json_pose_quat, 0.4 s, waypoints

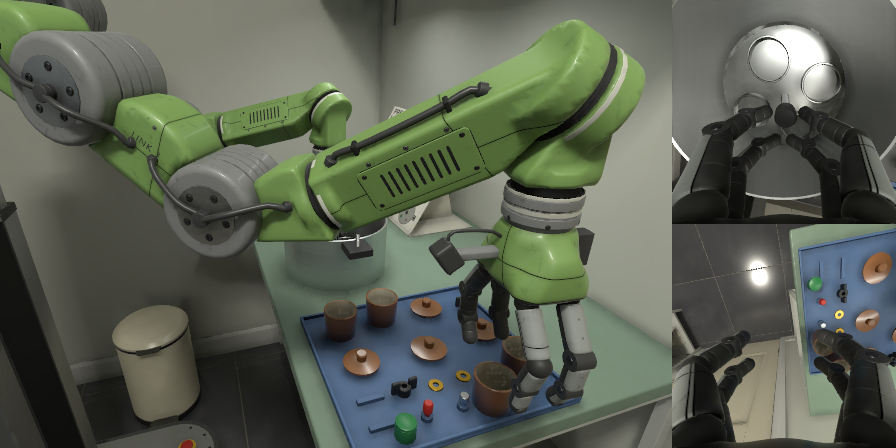R 556 -512 178, 0 -1 -100, 14 99 -1, 73, tips 18 -45 147, 18 44 146, -18 44 146, -18 -44 146. L 530 8 95, 0 0 -100, 36 -93 0, 28, tips 18 23 146, 18 -21 147, -18 -10 146, -18 11 146. Base. Camera 298 -759 465, 28 87 -41, 95 -31 -1
{"right": {"position": [0.556, -0.512, 0.178], "rotation": [0.003, 0.068, 0.998, -0.003], "gripper": 0.073, "thumb": [0.018, -0.045, 0.147], "index": [0.018, 0.044, 0.146], "middle": [-0.018, 0.044, 0.146], "ring": [-0.018, -0.044, 0.146]}, "left": {"position": [0.530, 0.008, 0.095], "rotation": [0.000, -0.983, -0.184, -0.001], "gripper": 0.028, "thumb": [0.018, 0.023, 0.146], "index": [0.018, -0.021, 0.147], "middle": [-0.018, -0.010, 0.146], "ring": [-0.018, 0.011, 0.146]}, "base": [0.000, 0.000, 0.000]}

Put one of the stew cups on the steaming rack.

{"right": {"position": [0.555, -0.463, 0.176], "rotation": [-0.001, 0.113, 0.994, 0.000], "thumb": [0.018, -0.044, 0.146], "index": [0.018, 0.044, 0.147], "middle": [-0.018, 0.044, 0.147], "ring": [-0.018, -0.044, 0.147]}, "left": {"position": [0.530, 0.008, 0.097], "gripper": 0.036, "thumb": [0.019, 0.026, 0.146], "index": [0.018, -0.025, 0.146], "middle": [-0.018, -0.024, 0.147], "ring": [-0.018, 0.024, 0.147]}}
